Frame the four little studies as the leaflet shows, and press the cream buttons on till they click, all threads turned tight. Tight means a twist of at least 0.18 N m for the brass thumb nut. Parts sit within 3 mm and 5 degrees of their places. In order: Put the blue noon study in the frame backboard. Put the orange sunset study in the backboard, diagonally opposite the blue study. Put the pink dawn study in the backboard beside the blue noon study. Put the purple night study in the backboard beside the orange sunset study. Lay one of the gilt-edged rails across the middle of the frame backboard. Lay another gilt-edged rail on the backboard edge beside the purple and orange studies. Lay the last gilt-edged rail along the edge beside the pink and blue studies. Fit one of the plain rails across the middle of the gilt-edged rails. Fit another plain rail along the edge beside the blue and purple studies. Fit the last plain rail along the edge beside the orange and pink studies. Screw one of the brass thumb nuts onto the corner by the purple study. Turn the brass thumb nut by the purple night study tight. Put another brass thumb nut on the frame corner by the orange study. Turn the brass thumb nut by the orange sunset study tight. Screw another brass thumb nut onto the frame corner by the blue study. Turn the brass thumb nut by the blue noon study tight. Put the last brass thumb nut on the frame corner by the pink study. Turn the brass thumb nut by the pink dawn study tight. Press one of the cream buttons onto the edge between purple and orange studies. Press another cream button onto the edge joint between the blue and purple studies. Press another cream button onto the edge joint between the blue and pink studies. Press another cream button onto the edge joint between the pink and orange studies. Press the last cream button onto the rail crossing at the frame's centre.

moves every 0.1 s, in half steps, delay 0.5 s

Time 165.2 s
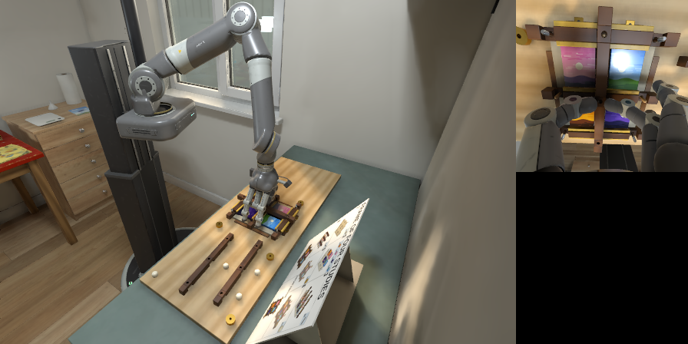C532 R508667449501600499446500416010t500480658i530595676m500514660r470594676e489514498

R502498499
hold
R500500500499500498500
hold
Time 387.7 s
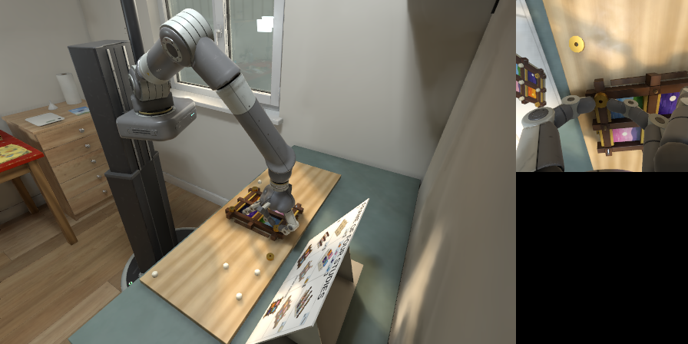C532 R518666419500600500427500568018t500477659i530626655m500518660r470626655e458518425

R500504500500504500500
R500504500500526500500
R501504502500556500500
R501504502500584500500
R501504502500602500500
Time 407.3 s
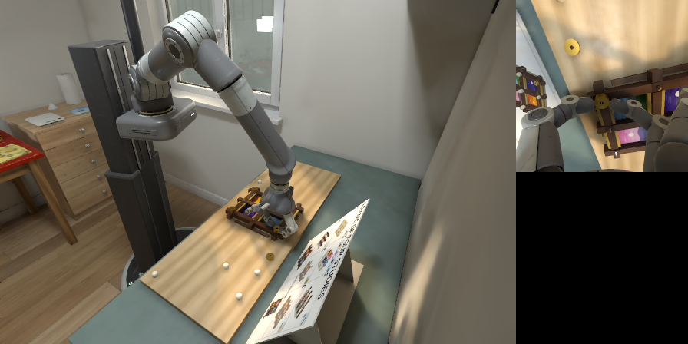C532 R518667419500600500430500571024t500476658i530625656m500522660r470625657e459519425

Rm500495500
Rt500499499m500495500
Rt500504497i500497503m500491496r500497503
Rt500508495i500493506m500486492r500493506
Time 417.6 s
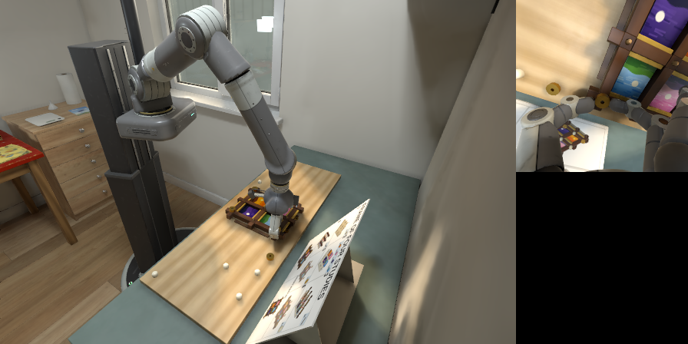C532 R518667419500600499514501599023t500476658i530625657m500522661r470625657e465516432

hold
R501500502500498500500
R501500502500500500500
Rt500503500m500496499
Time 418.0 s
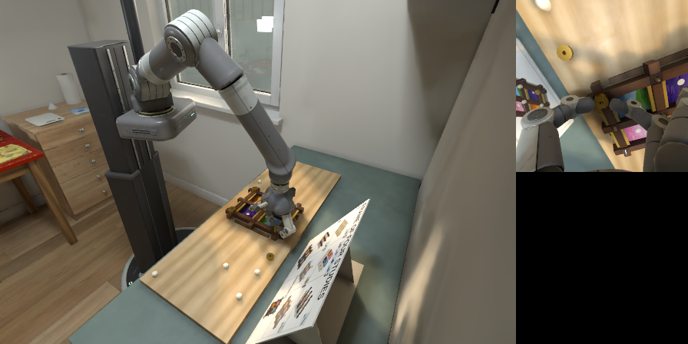C532 R518667419500600500440500580023t500476658i530625657m500522661r470625657e460519426

R500500500t500504500m500494499
Rt500504500
Rt500499500m500495500
Rt500504497i500497502m500492496r500499501
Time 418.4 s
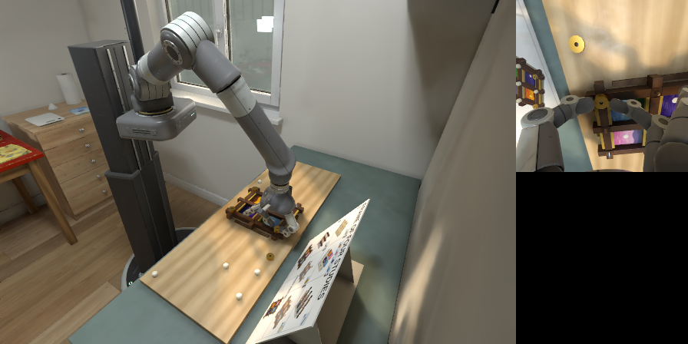C532 R518667419500600500426500568023t500476658i530625657m500522661r470625657e459519424

Rt500510495i500493506m500484491r500495504
Rt500516491i500493506m500476485r500492507
Ri500492506r500492506
Rt500517491i500492506m500474484r500492506
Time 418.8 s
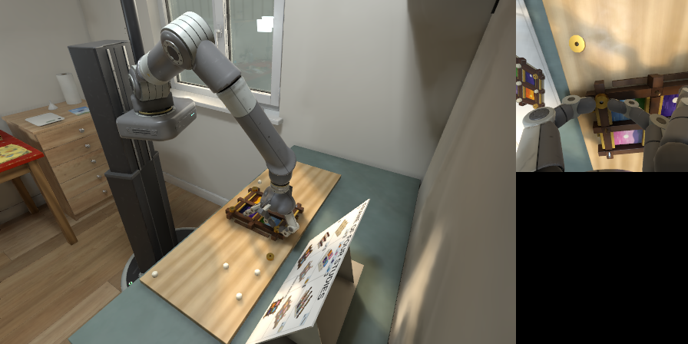C532 R518667419500600500427500568018t500478658i530625657m500519660r470625657e459519424

Ri500492506r500492506
Ri500492505r500492505
Ri500492505r500492505
Ri500492505r500493504
Ri500492505r500492504
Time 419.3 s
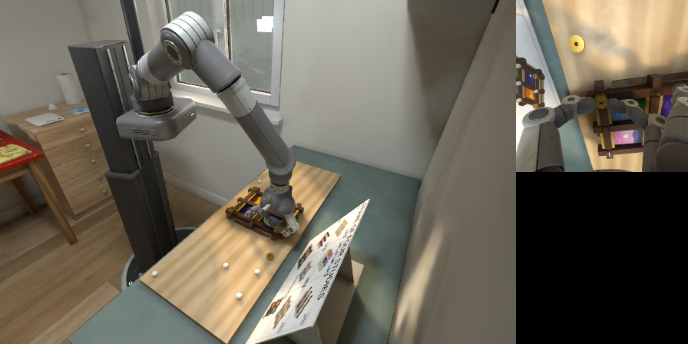C532 R518667419500600500427500568017t500478658i530617663m500518660r470618663e459519424

Ri500492504
Ri500507496r500507495
Ri500514491r500514491
Ri500514491r500514491
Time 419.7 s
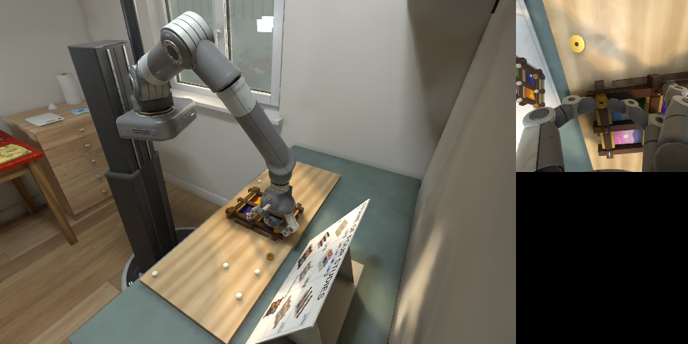C532 R518667419500600500427500568017t500478658i530607670m500518661r470607670e459519424

Ri500514490r500514490
Ri500513490r500512491
Rr500509492
hold
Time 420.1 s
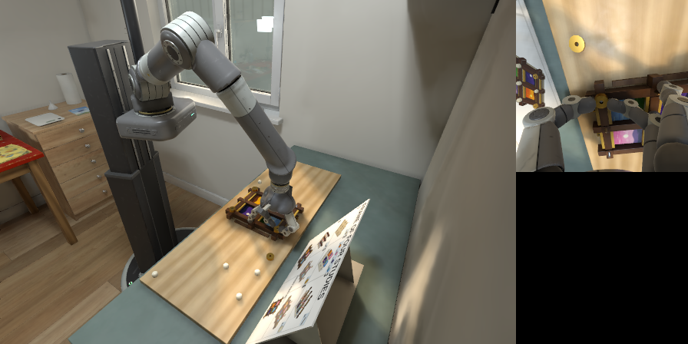C532 R518667419500600500427500568017t500478658i530602673m500518661r470602672e459519424

Rr500502498
hold
hold
R500502500500528500500
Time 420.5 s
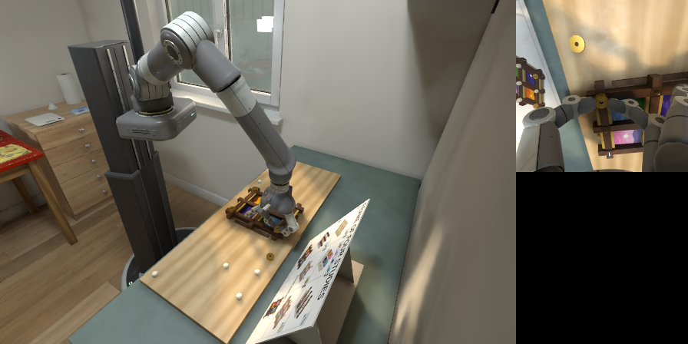C532 R518667419500600500427500568017t500478658i530621660m500518661r470621660e459519424

R500502500500558500500
R500502500500584500500
R500502500500602500500
R500502500500610500500
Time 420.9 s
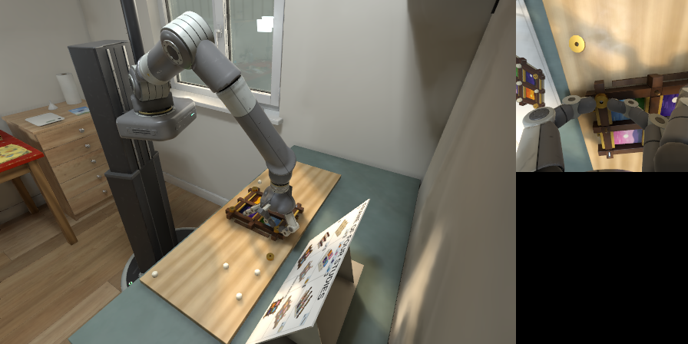C532 R518667419500600500427500568017t500478658i530626656m500518661r470624658e459519424

R500502500500610500500
R499502498500610500500
R499504498500610500500
R499504498500610500500
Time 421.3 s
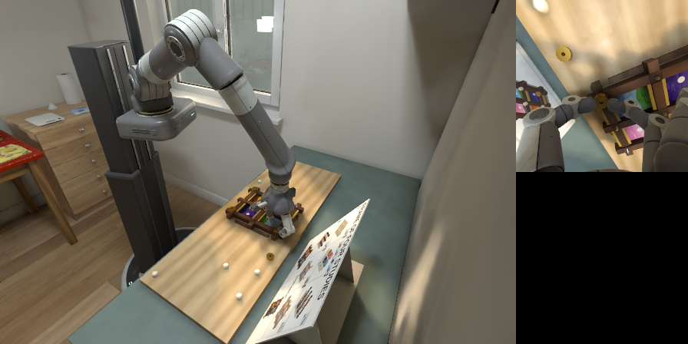C532 R518667419500600500458500591017t500478658i530626656m500518661r470625657e461518427

R499504498501610502500
R499504498501610502500
R497504497500610500500
R497504497498610501500
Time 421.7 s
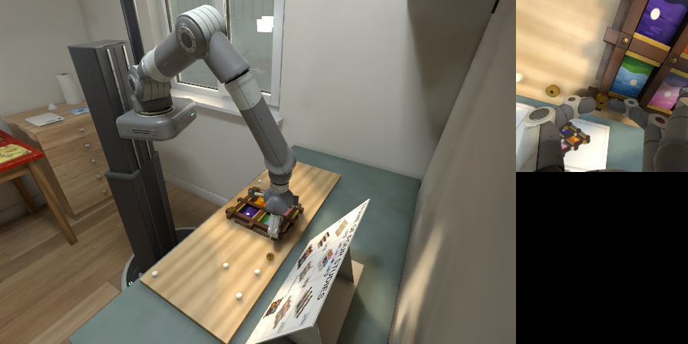C532 R519667419501600500538500592017t500478658i530626656m500519661r470625656e466515434

R497504497498610501500
R499504498500610500500
R496504498500610500500
R496504498500608500500
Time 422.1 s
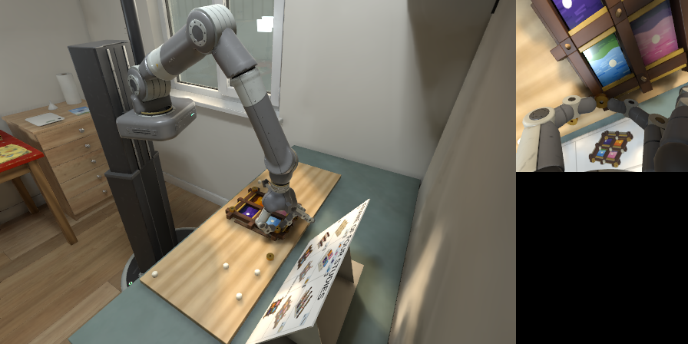C532 R519667419500600500594500534017t500478658i530626656m500519661r470625656e472514441

R497504500500610500500
R497506500500610500500r500502498
R497506500500610500500
R497506503500610500500
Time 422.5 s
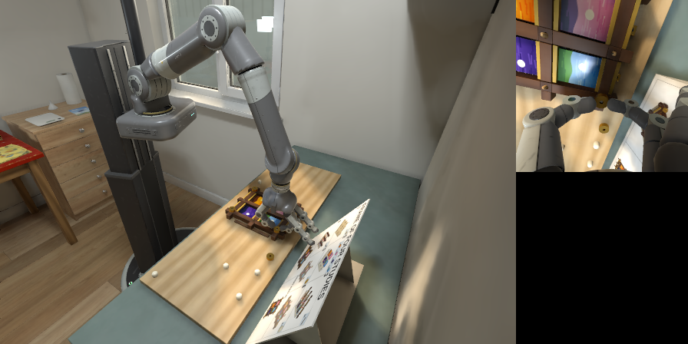C532 R519667419500600500588500453017t500478658i530626656m500519661r470625656e477514450

R497506503501610502500
R497506503501610502500
R497506503500608500500
R498506504498598501500
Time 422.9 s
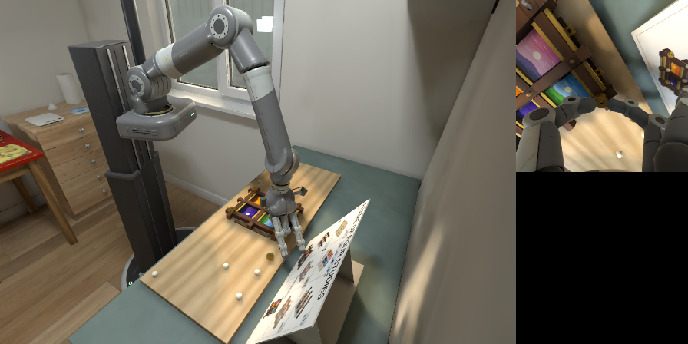C532 R519667419500600500525500403017t500478658i530626656m500518661r470625656e482515458

R500506503500586500500
R500506503500572500500
R500506503500558500500
R501506504501548502500
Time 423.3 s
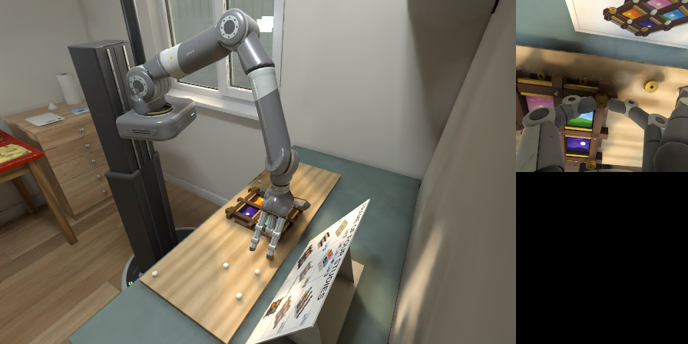C532 R519667418500600501444501417017t500478658i530626656m500518661r470625656e487518467

R501506504501536502500
R501506504500520500500
hold
R503506503500504500500
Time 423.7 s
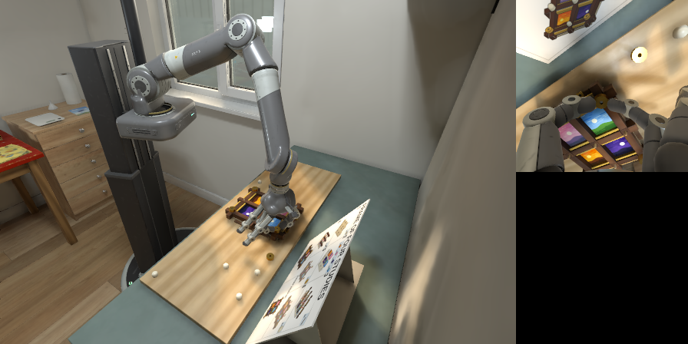C532 R518667418500600500405500468017t500478659i530626656m500519661r470625656e491522475

hold
hold
R503506503500518500500
R503506503500534500500
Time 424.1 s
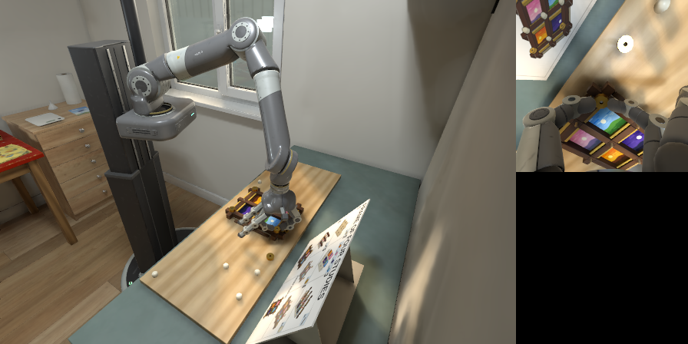C532 R518667419500600500400500493017t500478659i530626656m500519661r470625656e492524478

R501506504501538502500
R503506503501536502500
R503506503500524500500
hold
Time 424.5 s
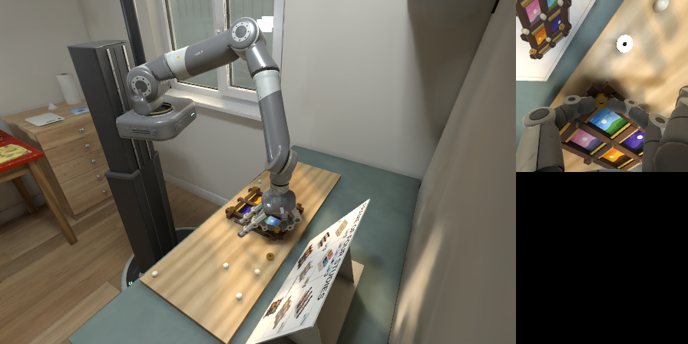C532 R518667418500600500400500495017t500478659i530626656m500519661r470625656e492524478

hold
Rt500513493m500479489
Rt500504498m500492497r500501499
Rt500499500m500501500r500501500
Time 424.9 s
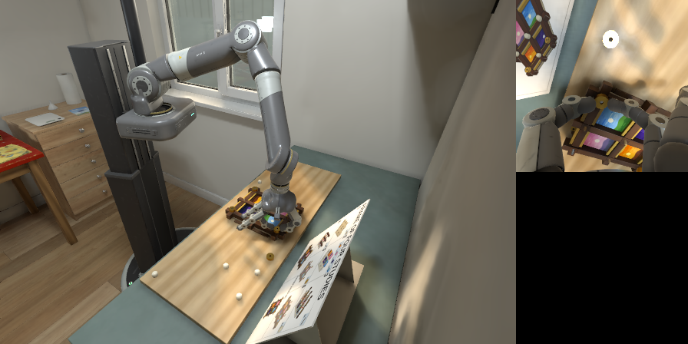C532 R518667419500600500402500520018t500478659i530626656m500519661r470625656e494526481

Rt500498500m500502500
Rt500496500m500504500
Rm500503501
Rr500500501
Rt500499500
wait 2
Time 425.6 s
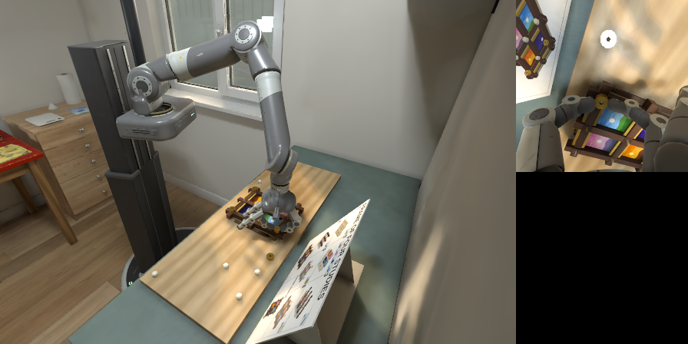C532 R518668419500600500402500522019t500478659i530626656m500519660r470625657e494527482

R500490500t500497500m500504500
R499478498t500498499i500499501m500503499
R498462494500498500500
R495456488500492500500
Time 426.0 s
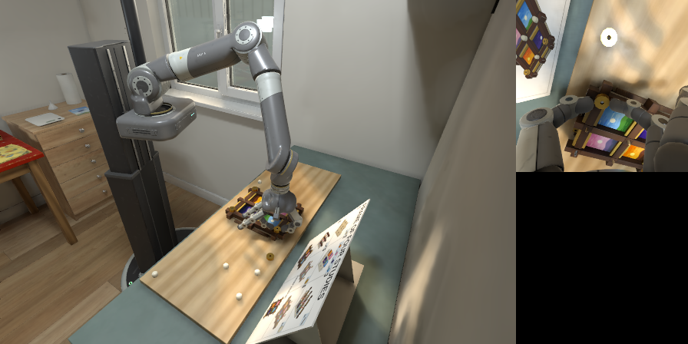C532 R519668419500600500402500522025t500474659i530626656m500522661r470626656e494527482

R489470470500478500500
R486490448500462500500
R480506429501450502500
R477512422501444502500
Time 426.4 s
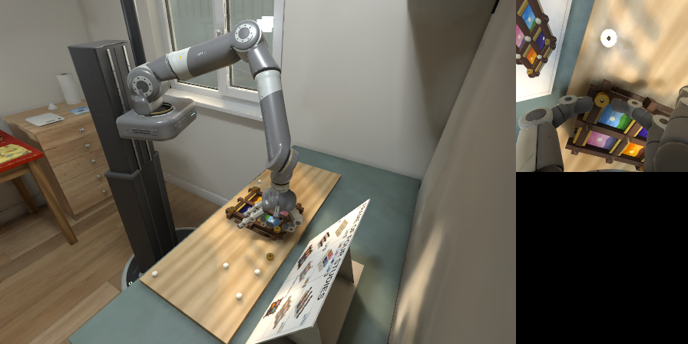C532 R518666419500600500402500522029t500473658i530626656m500524661r470624658e493525483

R478514429500450500500
R482514444499460498500
R489512467499476498500
R497510484500490500500
